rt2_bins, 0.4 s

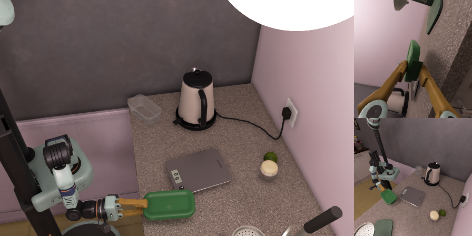R 200 -365 67, 85 -52 0, 1 1 -100, 23. Camera -62 -942 1080, 41 59 -70, 82 -57 0

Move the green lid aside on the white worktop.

0 173 135 132 130 133 140 220
